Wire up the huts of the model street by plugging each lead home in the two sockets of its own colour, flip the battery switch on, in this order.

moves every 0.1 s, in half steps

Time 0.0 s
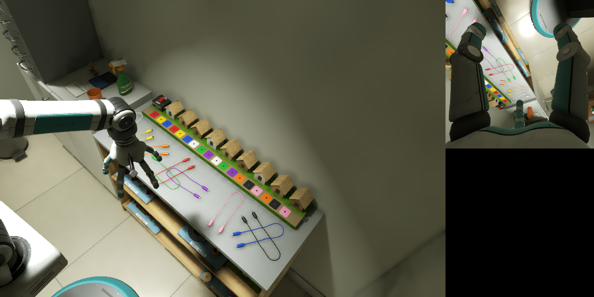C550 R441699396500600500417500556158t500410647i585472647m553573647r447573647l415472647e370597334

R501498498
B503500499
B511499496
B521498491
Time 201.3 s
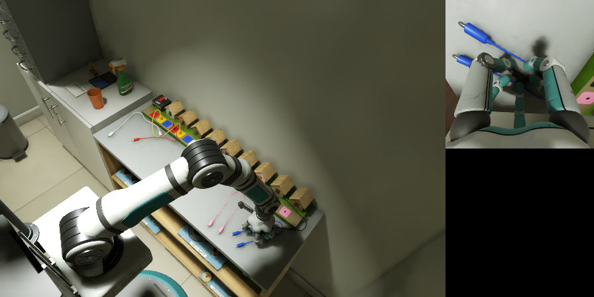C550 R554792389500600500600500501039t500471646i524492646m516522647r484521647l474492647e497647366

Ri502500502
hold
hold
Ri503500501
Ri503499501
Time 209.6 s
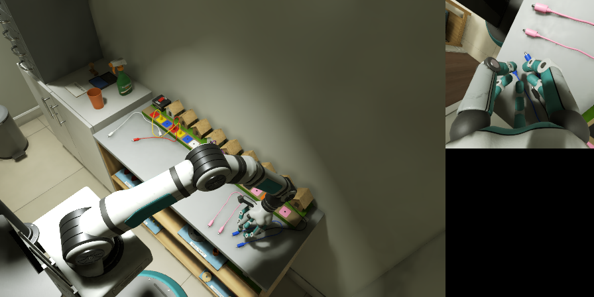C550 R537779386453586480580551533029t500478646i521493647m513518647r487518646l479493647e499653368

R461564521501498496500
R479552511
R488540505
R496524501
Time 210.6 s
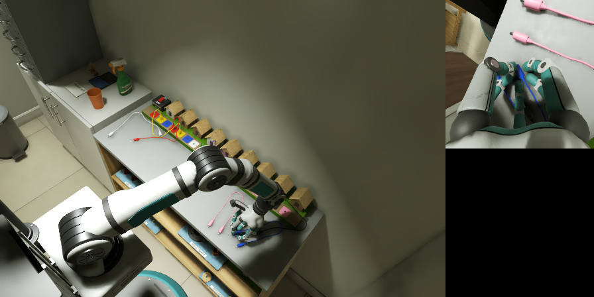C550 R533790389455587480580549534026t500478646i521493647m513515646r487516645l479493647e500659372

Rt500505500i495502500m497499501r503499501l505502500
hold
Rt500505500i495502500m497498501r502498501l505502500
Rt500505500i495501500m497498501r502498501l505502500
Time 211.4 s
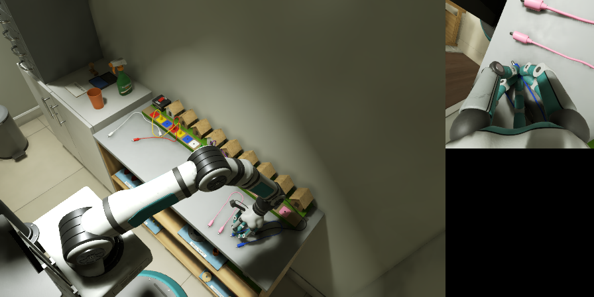C550 R533791389455587480580549534012t500487646i511496645m509510646r491511646l489496645e500660372

hold
hold
hold
R498490499
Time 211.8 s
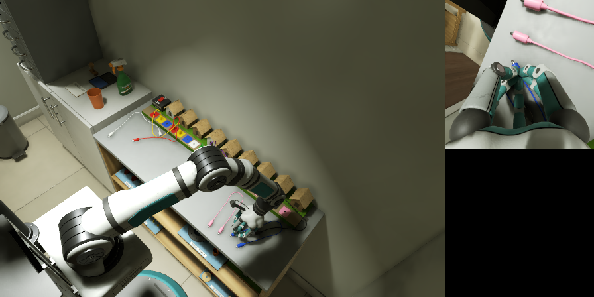C550 R533791389455587480580549534009t500488645i510498644m509509646r491509646l490497644e500660372

R500476500r504498498
R507452504503500497500
R516428508504500491500t500502499l503500499
R526402513507500487500
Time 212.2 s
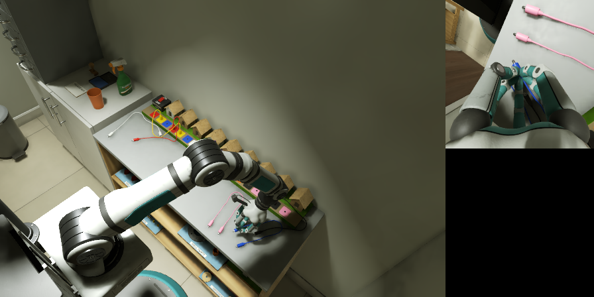C550 R536779390459589482582545535009t500488645i509497644m509509646r491509645l490498644e498652371

R533384517508500484500t500499501i503499502m499502500r501502501l497498502
R537374518509500482500
R539372518509500480500t500499501m499502500r502502501
R541374519509500480500r502502501
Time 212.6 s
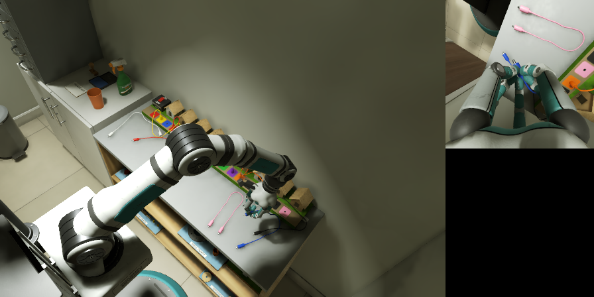C550 R544753395472595489588530537013t500486647i512496646m509512647r491511647l488496646e489634367

R542376521510500478500m498500500r503501500
R538374520510500478500r502500500
R531372516510500478500r500499500
R518370509512500478500m500499500
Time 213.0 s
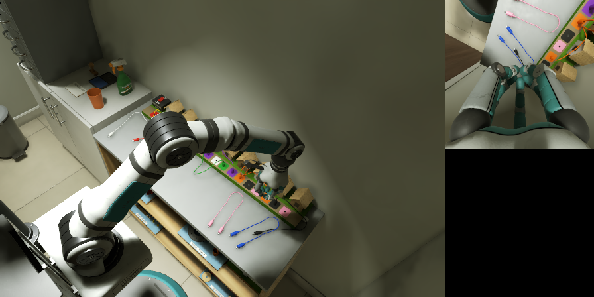C550 R553726399488599496591513539012t500486647i512496646m508512647r492512647l488496646e479621362

R506368502511500480500
R499364498509500480500r500499499
R497366497510500478500
R494366498510500478500
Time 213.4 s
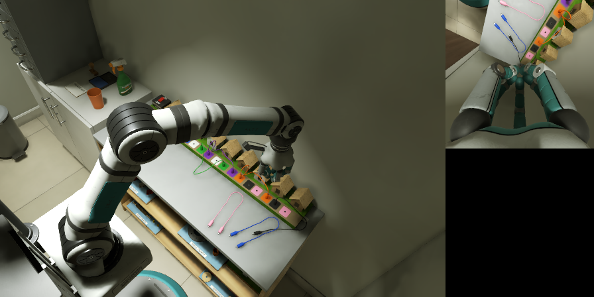C550 R553698399504600504592494539011t500486647i512496646m508511647r492511647l488496646e464609355

R492368498510498478500
R485372502510498478500
R471384509509496480500
R438418525507488489500
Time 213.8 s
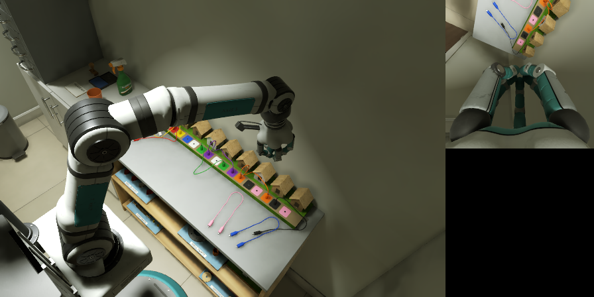C550 R549672401519597512589478541011t500486647i512496646m508511647r492511647l488496646e449601348

R404458541503482497500
R387488551499478502500
R381502554497476503500
R379508553497476503500
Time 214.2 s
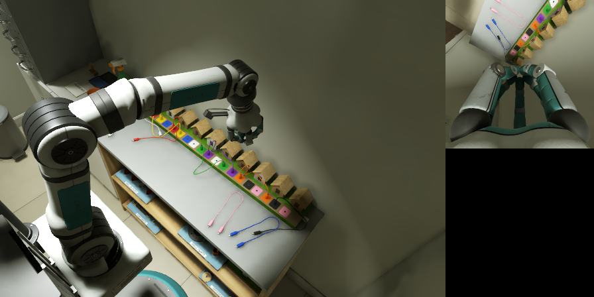C550 R525670412517598514581479555011t500486647i512496646m508511647r492511647l488496646e435597343

R379508553498476501500
R379508553499478496500
R379510553503480490500
R379514551508480486500
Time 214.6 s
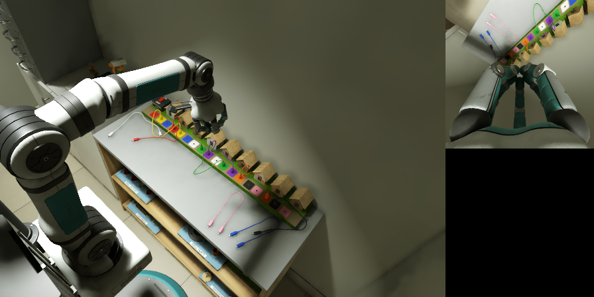C550 R499672424520597516570474567011t500486647i512496646m508511647r492511647l488496646e425596336

R382522550513482483500
R396546549517486482500
R413572548519490484500
R435596545518492488500
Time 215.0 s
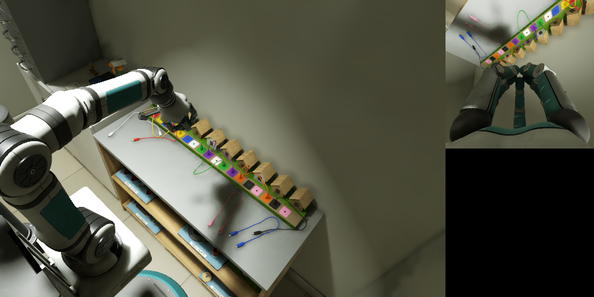C550 R478684435531591529559458569011t500486647i512496646m508511647r492511647l488496646e420597328

R448610542516494494500
R455618544511498499500
R460616550506500502500
R463614556499500504500
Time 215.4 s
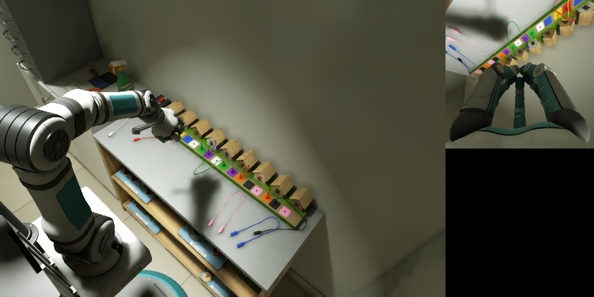C550 R468708446532588535557453567011t500486647i512496646m508511647r492511647l488496646e425596339

R463612561493502504500
R463612563487504501500
R463612563485506496500
R463610563485506494500
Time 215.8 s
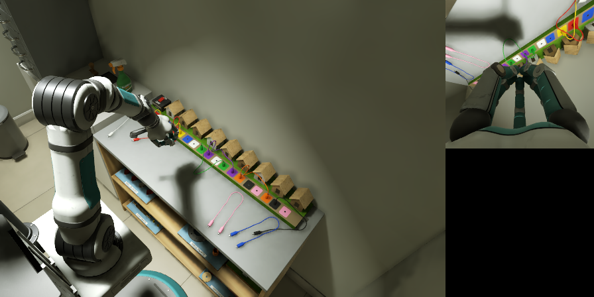C550 R460732459533591524559460570011t500486647i512496646m508511647r492511647l488496646e429603368

R465606563489506493500
R471600571496506493500
R479592579502506492500
R498578595512508495500
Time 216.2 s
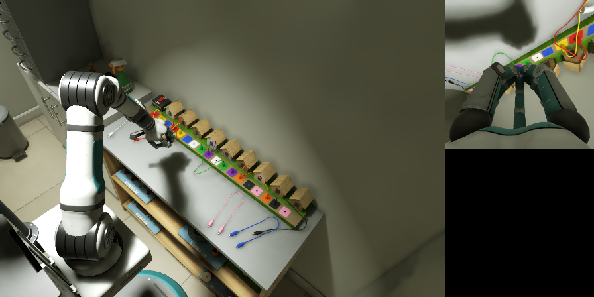C550 R454754476540590520560458568011t500486647i512496646m508511647r492511647l488496646e427618393

R513562607519508499500
R524552614521508499500
R531550611520508501500
R538554599518506501500
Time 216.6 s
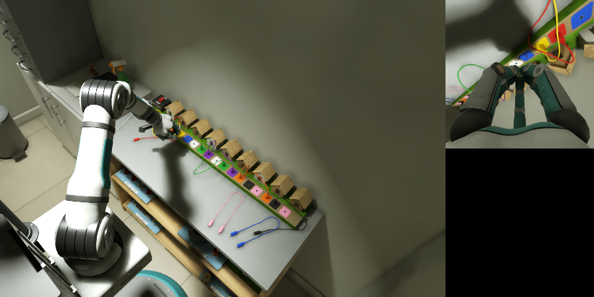C550 R459766500541586529564450558011t500486647i512496646m508511647r492511647l488496646e428636409

R543556581515506500500
R541552558511504499500
R535540538508504500500
R522520518
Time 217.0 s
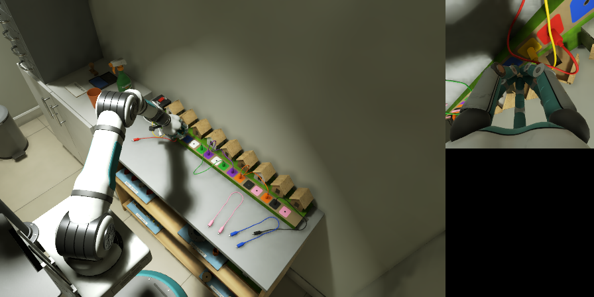C550 R467777512542585532566447553011t500486647i512496646m508511647r492511647l488496646e432653417

hold
hold
hold
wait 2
R502496499
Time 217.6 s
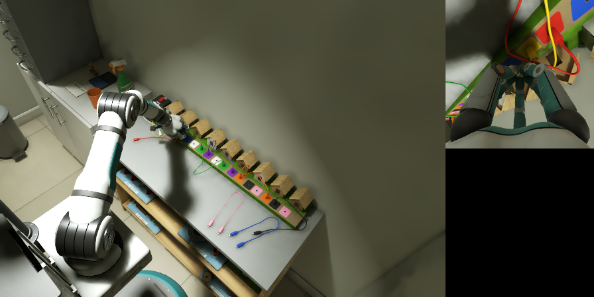C550 R467777512542584533566446552011t500486647i512496646m508511647r492511647l488496646e433654418

hold
R503496497
hold
hold
